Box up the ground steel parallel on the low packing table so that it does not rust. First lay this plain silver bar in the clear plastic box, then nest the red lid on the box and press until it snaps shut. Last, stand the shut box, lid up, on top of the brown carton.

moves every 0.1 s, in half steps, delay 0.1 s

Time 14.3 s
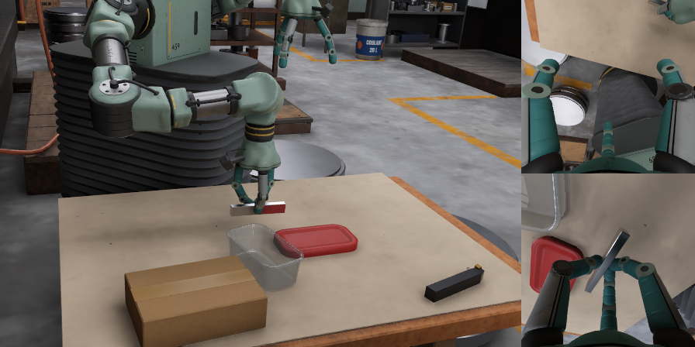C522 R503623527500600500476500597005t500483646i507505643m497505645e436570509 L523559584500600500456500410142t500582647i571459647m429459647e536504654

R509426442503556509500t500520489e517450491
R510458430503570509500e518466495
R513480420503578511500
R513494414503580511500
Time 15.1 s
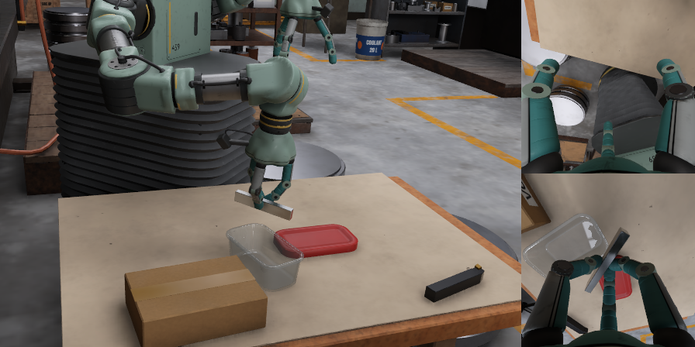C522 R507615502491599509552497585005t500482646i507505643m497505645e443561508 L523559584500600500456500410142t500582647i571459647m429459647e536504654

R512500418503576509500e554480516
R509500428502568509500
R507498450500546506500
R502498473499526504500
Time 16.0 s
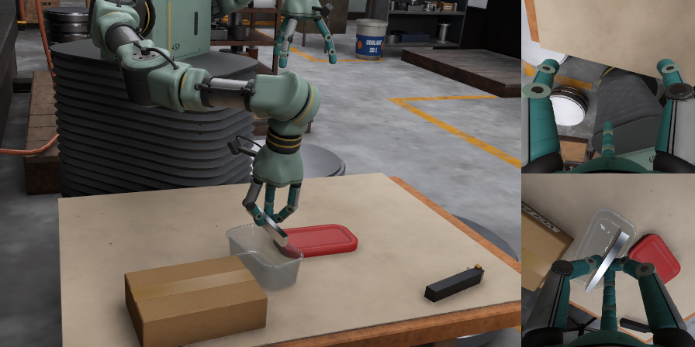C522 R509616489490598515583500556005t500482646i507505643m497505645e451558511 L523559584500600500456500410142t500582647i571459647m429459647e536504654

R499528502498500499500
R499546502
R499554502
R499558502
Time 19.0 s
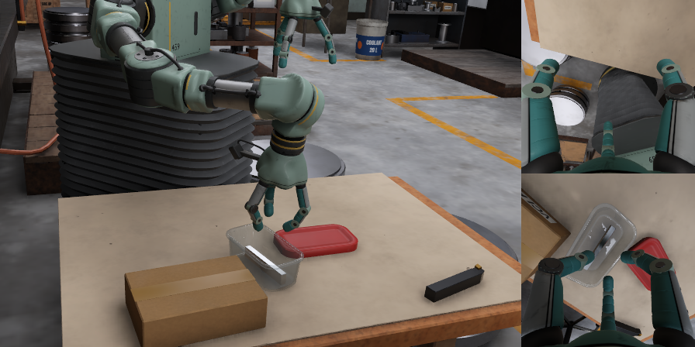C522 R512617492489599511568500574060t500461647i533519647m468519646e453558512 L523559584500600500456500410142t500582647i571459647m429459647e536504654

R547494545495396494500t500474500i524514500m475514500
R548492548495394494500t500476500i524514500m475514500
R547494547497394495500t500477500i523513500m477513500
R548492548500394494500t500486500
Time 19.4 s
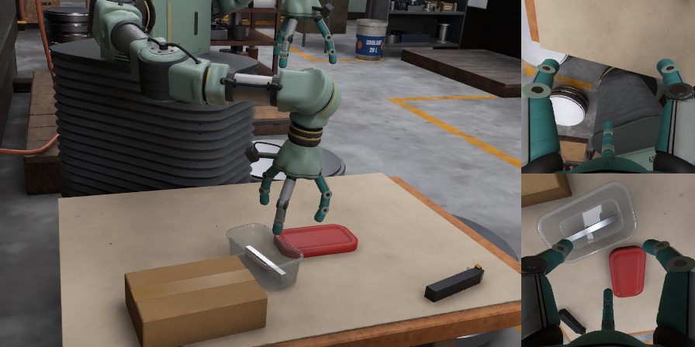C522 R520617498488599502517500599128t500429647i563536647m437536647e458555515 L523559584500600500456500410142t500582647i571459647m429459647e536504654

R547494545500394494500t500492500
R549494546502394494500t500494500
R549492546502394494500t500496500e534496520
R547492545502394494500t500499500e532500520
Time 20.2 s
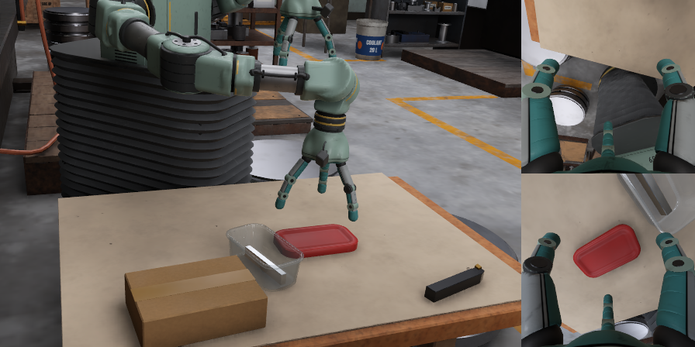C522 R536616512497600496416500554142t500419647i570540647m430541647e467553520 L523559584500600500456500410142t500582647i571459647m429459647e536504654

R537516536507394498500
R532526532507394498500
R529534529506396500500
R524538524504404499500
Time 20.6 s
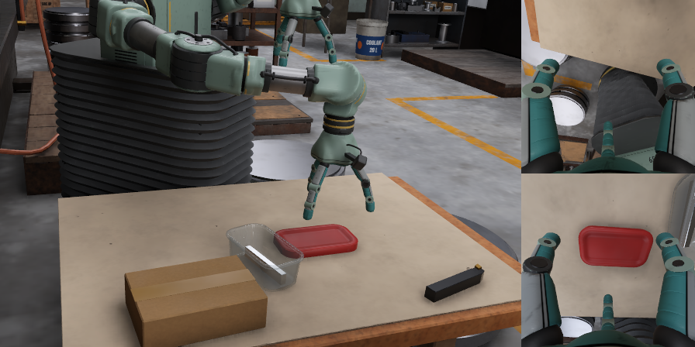C522 R542620517500600499400500499142t500419647i570540647m430540647e472554523 L523559584500600500456500410142t500582647i571459647m429459647e536504653

R516528515502432499500
hold
R501504504501484498500
hold
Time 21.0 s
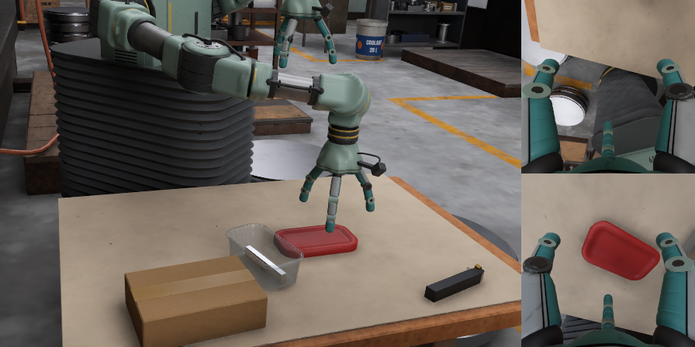C522 R544624519500600500405500469142t500419647i570540647m430540647e474555526 L523559584500600500456500410142t500582647i571459647m429459647e536504653

R499498504500498500500
hold
hold
hold
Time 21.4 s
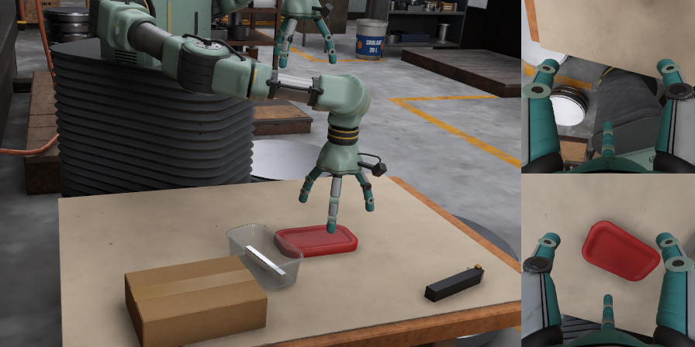C522 R544624519500600500405500468142t500419647i570540647m430540647e474555526 L523559584500600500456500410142t500582647i571459647m429459647e536504653

R498516501t500504500i496498500m504498500
R496538501
R496560501t500504499
R496568501t500503499i497498499m503498499
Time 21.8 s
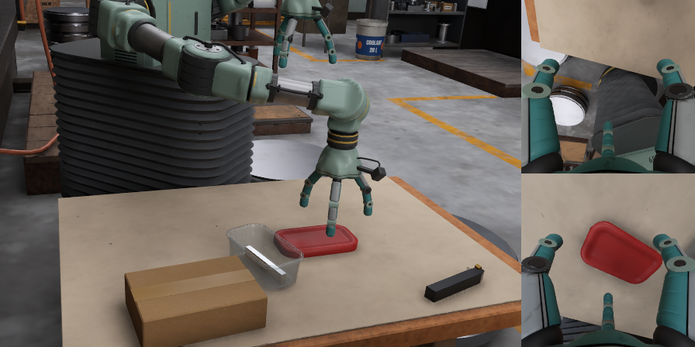C522 R544629519500600500405500469137t500423647i566538647m434538647e474558527 L523559584500600500456500410142t500582647i571459647m429459647e536504653

R498566501t500503500i497498500m503498500
R498558501t500503500i496498500m504498500
R497538503t500503500i496498500m504498500
Rt500503500m504498500
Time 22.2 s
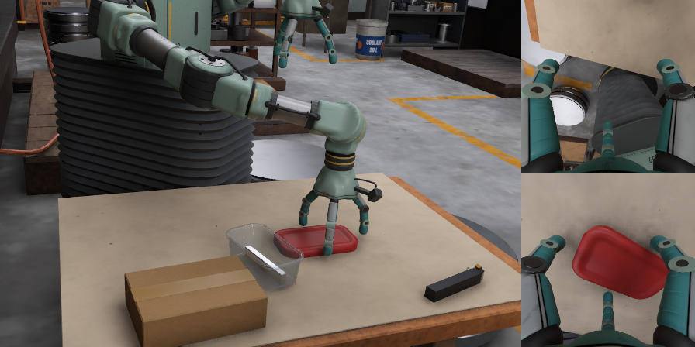C522 R544639519500600500405500468128t500427647i562536647m438536647e475564529 L523559584500600500456500410142t500582647i571459647m429459647e536504653

Rt500503500i496498500m504498500
Rt500503500i496498500m504498500
Rt500503500m504498500
Rt500503500i496498500m504498500
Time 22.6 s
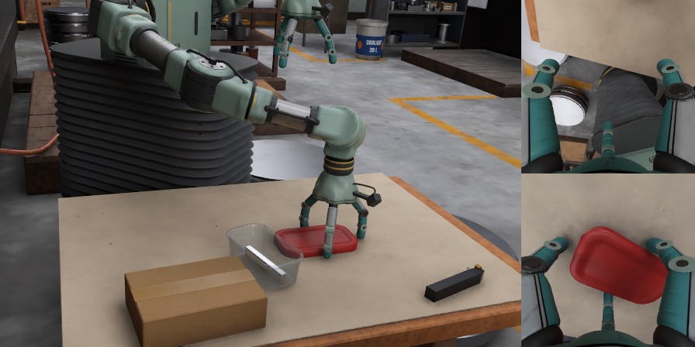C522 R543640519500600500405500469119t500431647i558534647m443533647e475564529 L523559584500600500456500410142t500582647i571459647m429459647e536504653

Rt500503500i496498500m504497500
Rt500503500i496498500m504497500
Rt500503500i500499500m500499500
Rt500504500i501500500m500501500
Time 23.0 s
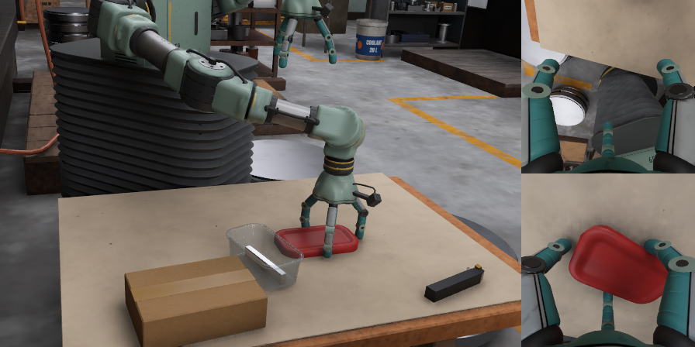C522 R543640519500600500405500469113t500435647i556532647m445531646e475564529 L523559584500600500456500410142t500582647i571459647m429459647e536504653

Rt500504500
Rt500503500m500501500
Rt500503500
hold
Rt500502500
hold
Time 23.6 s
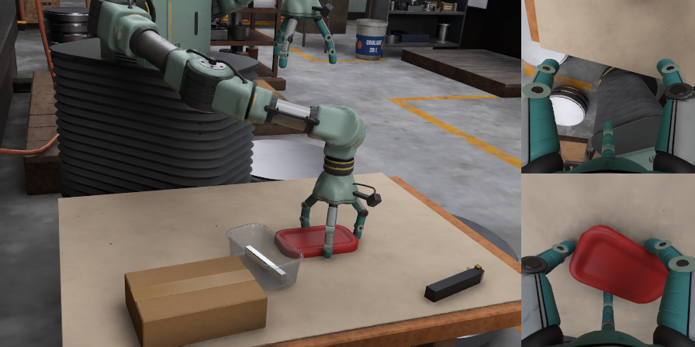C522 R543640519500600500405500469109t500441647i556532647m445532647e475564529 L523559584500600500456500410142t500582647i571459647m429459647e536504653

hold
Rt500501500
Rt500503500i491495501m509495501
Rt500511500i481490500m519489500
Rt500517499i473485499m527485498
R498498501t500517499i475487499
Rm525488499
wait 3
R498474501
R498448501500502500500
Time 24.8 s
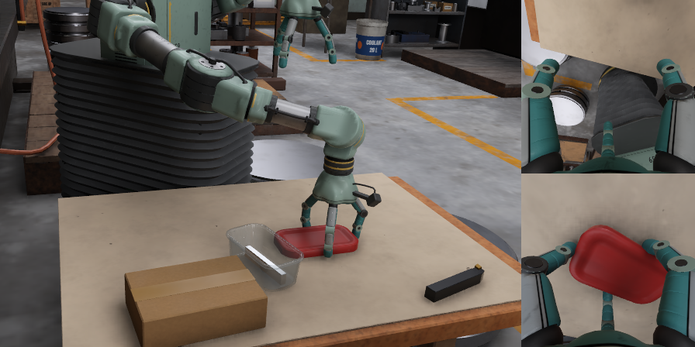C522 R543640519500600500405500469104t500443647i555530647m447530647e475564529 L523559584500600500456500410142t500582647i571459647m429459647e536504653

R496404499500506500500
R491376495500512500500
R479366479501522498500
R463380462502536499500e460444459
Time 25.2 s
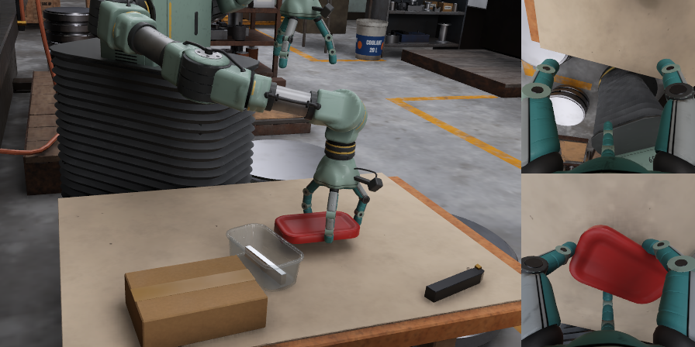C522 R543626518500600500404500472104t500443647i555530647m447530647e472555524 L523559584500600500456500410142t500582647i571459647m429459647e536504653

R445414440505556497500
R431450423505572497500
R420476410506582495500
R415490406506586495500
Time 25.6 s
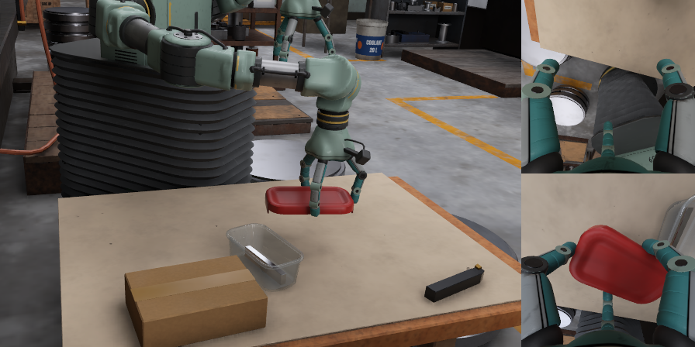C522 R535613508502600502400502502104t500443647i555530647m447530647e461551516 L523559584500600500456500410142t500582647i571459647m429459647e536504653

R414494404506586495500
R414496404504586495500
R416504404504586495500
R422514410504586495500
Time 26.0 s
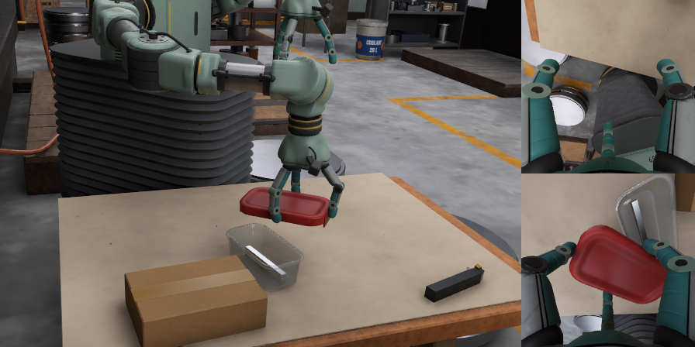C522 R521613493506600503412504548104t500443647i555530647m447530647e448552509 L523559584500600500456500410142t500582647i571459647m429459647e536504654

R434530426503578497500
R449538445503566497500
R470532468502544499500
R484518485
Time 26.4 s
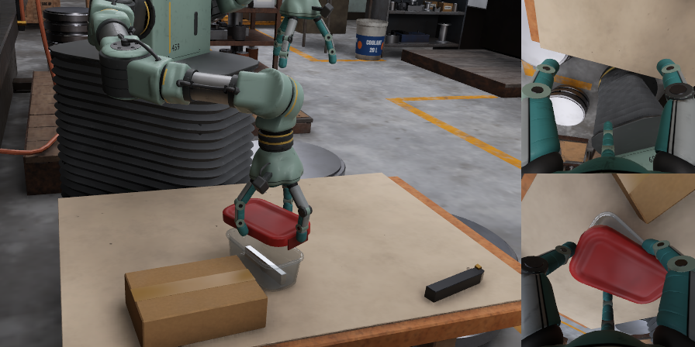C522 R511618481509600501439505579104t500443647i555530647m447530647e440556507 L523559584500600500456500410142t500582647i571459647m429459647e536504654

hold
hold
hold
hold
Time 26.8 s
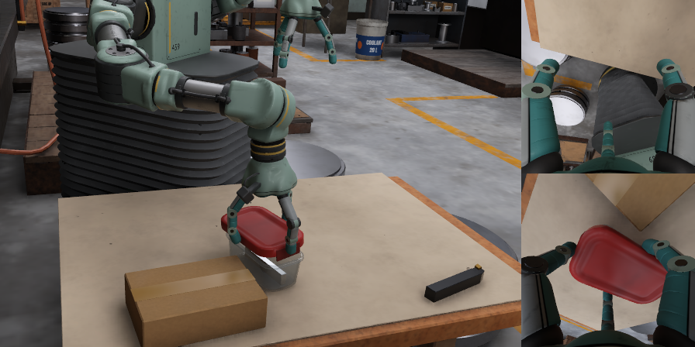C522 R510620480510600501445504583104t500443647i555530647m447530647e440556507 L523559584500600500456500410142t500582647i571459647m429459647e536504654

R499508504498500499500
R498518506
R498524506
R499520504
R504512501
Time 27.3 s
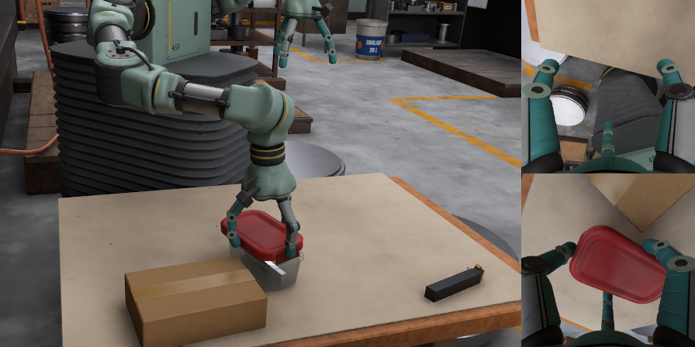C522 R510623480510600501445505583104t500443647i555530647m447530647e439558507 L523559584500600500456500410142t500582647i571459647m429459647e536504654

R507504498
R509500497
R509496497
R509496498
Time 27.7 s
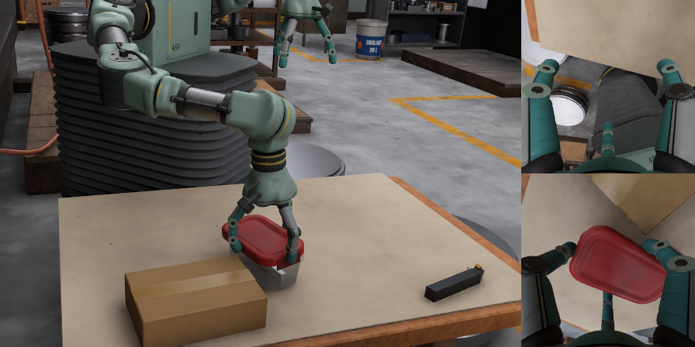C522 R511624479510600501445505583104t500443647i555530647m447530647e441559508 L523559584500600500456500410142t500582647i571459647m429459647e536504654

R508496502
hold
R507496504498500499500
R505498504498500501500
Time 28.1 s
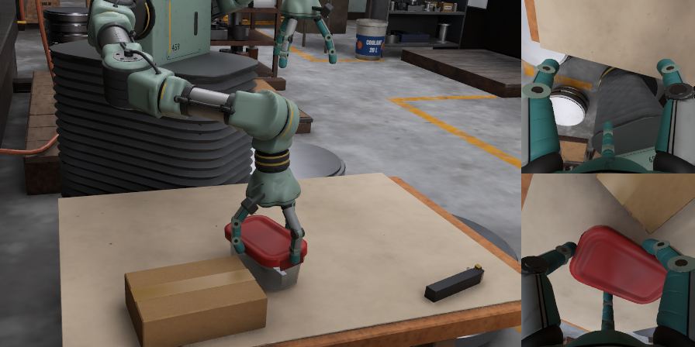C522 R512624479510600501445505583104t500443647i555530647m447530647e443559508 L523559584500600500456500410142t500582647i571459647m429459647e536504654

R507500504498500506500
R505504504497500510500
R505508504499500512500
R503510503499500512500i474489499
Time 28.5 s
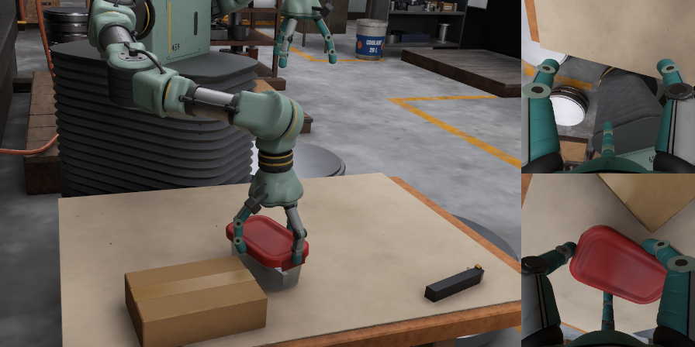C522 R513625480506600500444504583104t500443647i555530647m447530647e446559509 L523559584500600500456500410142t500582647i571459647m429459647e536504654

R503510503499500512500
R501508502
hold
hold
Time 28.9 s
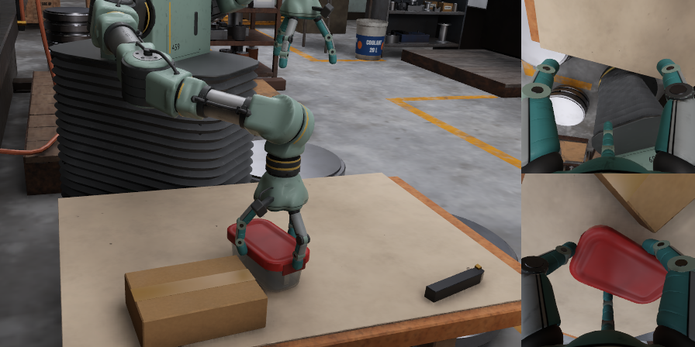C522 R514627480500600499444501583104t500443647i555530647m447530647e451559511 L523559584500600500456500410142t500582647i571459647m429459647e536504654

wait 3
Rt500512500i481491500m519490500
Rt500504500i493497501m506497501
R499496502t500499500i501500500m499500500
Rt500498500i502501500m498501500
R499490502t500497500i502502500m498501500
R499482502t500496500i503502500m497502500
R497472503500500500500t500490500i506504500m494504500
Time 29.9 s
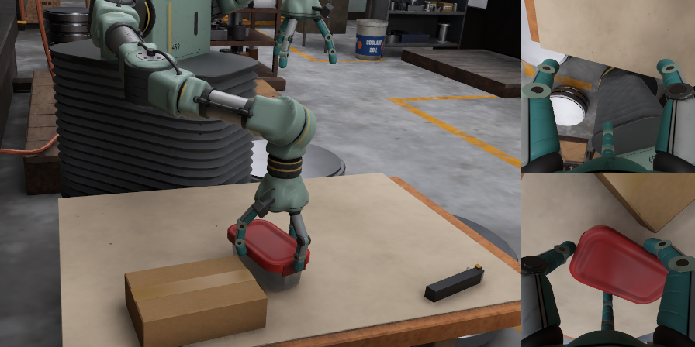C522 R514627480500600499444501583111t500440647i557532647m444531647e451558511 L523559584500600500456500410142t500582647i571459647m429459647e536504654

R497468503i504503500m496503500
R494472507i501502500
R491478510
R490486512t500499500
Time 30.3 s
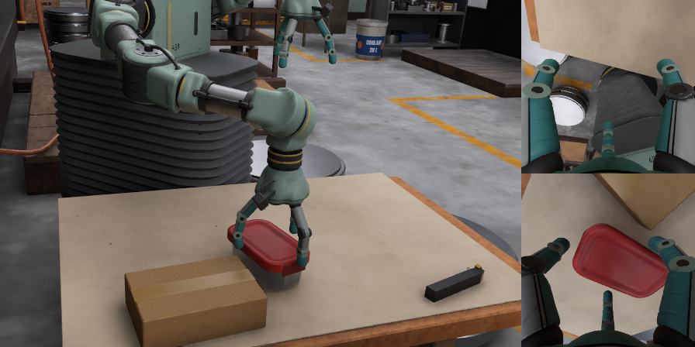C522 R514623480500600499444501583123t500431647i561535647m440534647e449556510 L523559584500600500456500410142t500582647i571459647m429459647e536504654

hold
hold
hold
hold
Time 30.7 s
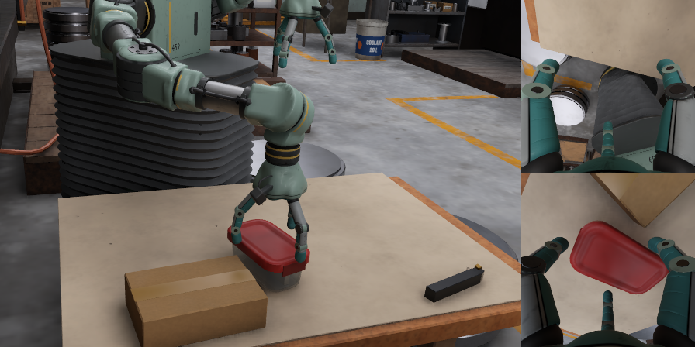C522 R513622481500600500444500583124t500430647i561535647m440534647e448556510 L523559584500600500456500410142t500582647i571459647m429459647e536504654

Rt500504500i497498500m503499500
Rt500512500i490494500m510495500
Ri490494500
Rt500508500i490494500m510494500
Rt500504500i490494500m510494500
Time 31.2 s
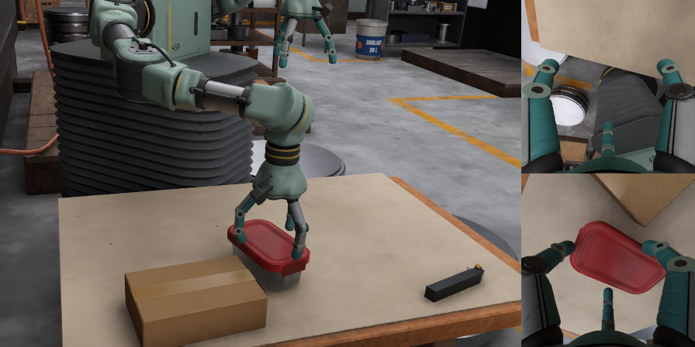C522 R513622481500600500444500583101t500442647i551529647m449529647e448556510 L523559584500600500456500410142t500582647i571459647m429459647e536504654

Rt500504500i496498500m504498500
Rt500505500i496498500m504498500
Rt500507500i497498500m503498500
Rt500502500i491495499m509495499
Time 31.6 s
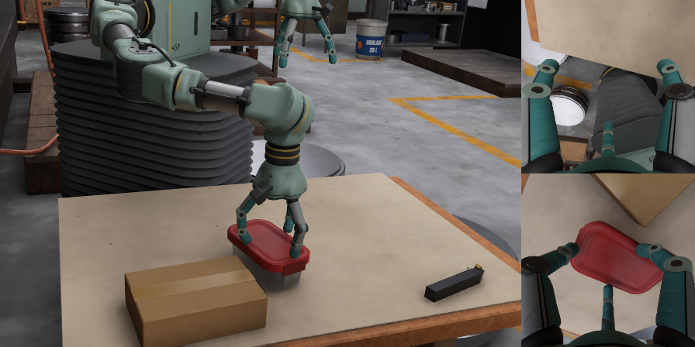C522 R513622481500600500444500583088t500447647i545526647m456526647e448556510 L523559584500600500456500410142t500582647i571459647m429459647e536504654

Rt500499500i498499500m502499500
R499498502t500503500i496498500m504498500
R499504502t500503500i502501500m497501500
R499510502i502501500m498501500
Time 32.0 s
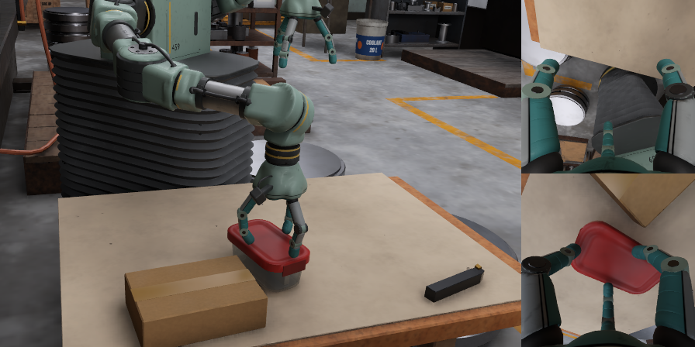C522 R513622481500600499444500583079t500450647i540523646m460523647e448556510 L523559584500600500456500410142t500582647i571459647m429459647e536504654

R499514502
R499516502
R497520503
R497526503m498501501
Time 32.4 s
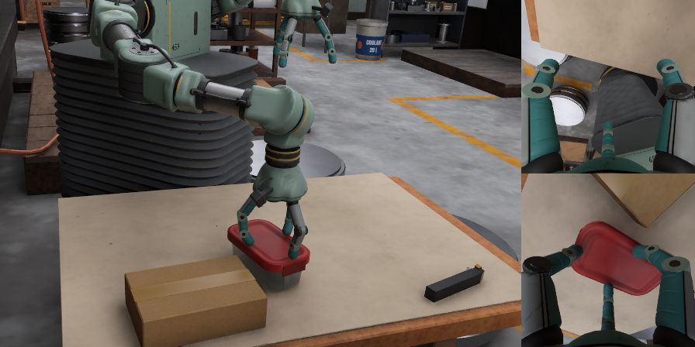C522 R513623481500600500444500583081t500451647i542524646m459524646e449557510 L523559585500600500456500410142t500582647i571459647m429459647e536504654

R497528503m497501501
R498530501i501501502
Ri501501502m496501501
R497530503
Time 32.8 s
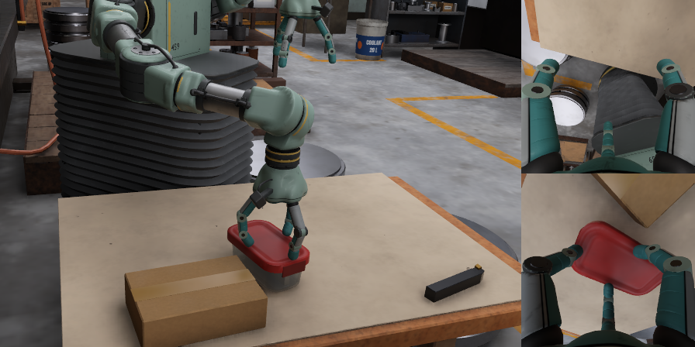C522 R513623481500600500444500583081t500451647i542524645m460524646e450557510 L523559585500600500456500410142t500582647i571459647m429459647e536504653

hold
R497532503m495501502
Ri501501503
Rm494501502
Ri501501503
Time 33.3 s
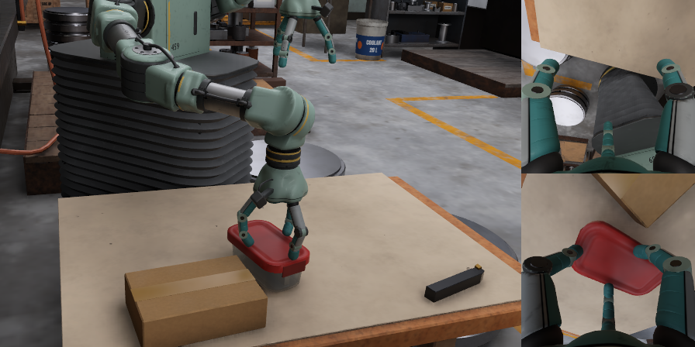C522 R513623481500600500444500583081t500451647i543524646m460524646e450557511 L523559585500600500456500410142t500582647i571459647m429459647e536504653

Rm493501502
Rm492501502
hold
Rm491501502
R495532503498500499500
Rm490501502
hold
R495522503i502501502m489501502
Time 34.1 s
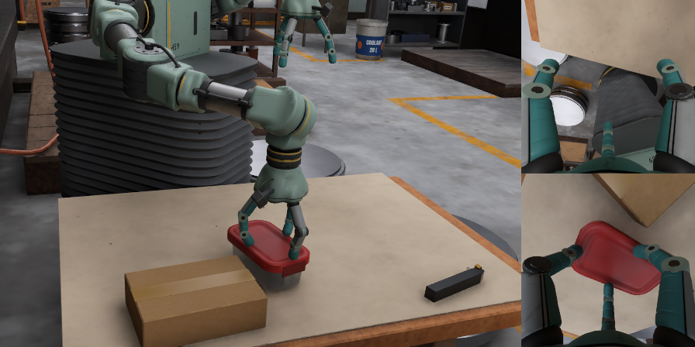C522 R513623481499600500444499583081t500451647i542524647m460524646e451557511 L523559585500600500456500410142t500582647i571459647m429459647e536504653

R495500503
R498488499497498497500
R502484494m489502501
R502484492i503502501m492502500
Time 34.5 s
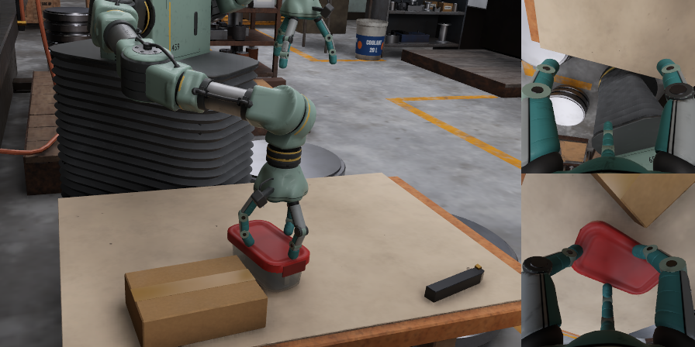C522 R513623480500600500444500583086t500451647i543525648m452525648e449556510 L523559584500600500456500410142t500582647i571459647m429459647e536504653

R504484495i501501500m500501500
Ri499500499m506500499
Ri499499498m508499499
hold
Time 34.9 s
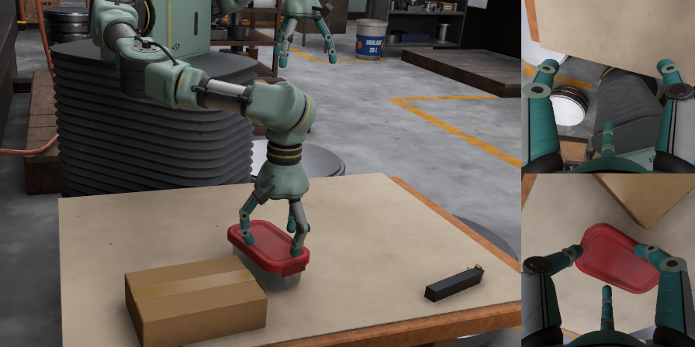C522 R513621479501600499443501583085t500451647i543525648m454525647e449555510 L523559584500600500456500410142t500582647i571459647m429459647e536504654

hold
R499496502499502502500t500495500i504502500m497502500
R501496502501502502500t500487500i512507500m489507500
R501498502t500482500i518511500m482511500
R501504502t500482500i516510500m484510500
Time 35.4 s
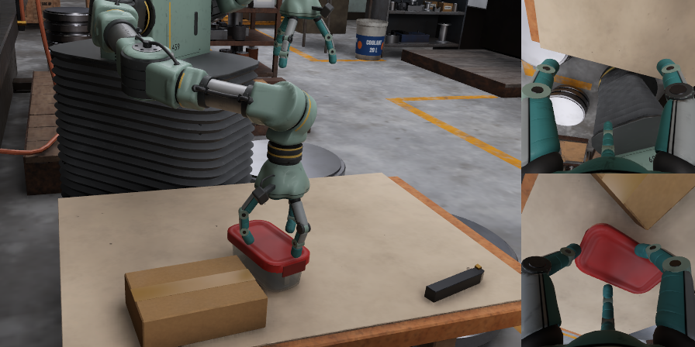C522 R514621479500600500444500583099t500442647i550528647m450529647e451555511 L523559584500600500456500410142t500582647i571459647m429459647e536504654

R499514502i510506499m490506499
R498522501
R498528501
R498528501
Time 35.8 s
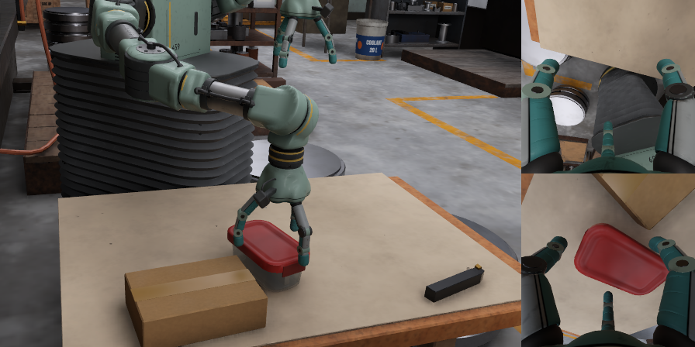C522 R514624479499600500444500583128t500428647i562536647m437536647e451557511 L523559584500600500456500410142t500582647i571459647m429459647e536504654

R499520502
hold
hold
hold
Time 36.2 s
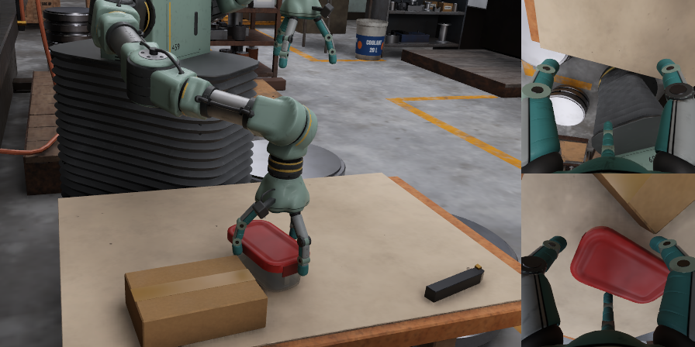C522 R514627479499600500444500583129t500428647i563536646m437536647e452558512 L523559584500600500456500410142t500582647i571459647m429459647e536504654

hold
Rt500509500i492495500m507496500
Rt500513500i489494500m510494500
Ri489494500m510494500
Rt500506500i490494500m510494500
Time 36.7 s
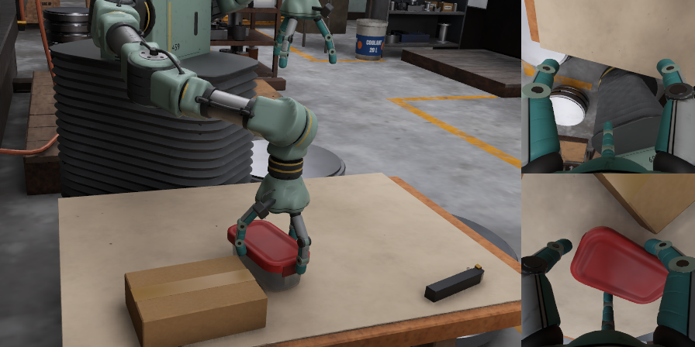C522 R514627479499600500444500583110t500439647i555532646m444532646e452558512 L523559584500600500456500410142t500582647i571459647m429459647e536504654

Rt500503499i501500500m500501500
Rt500504499m499501500
Rt500501500i497500500m503500500
Ri486493501m513493501
Rt500508501i477488500m523488500
Rt500515500i472485498m528485498
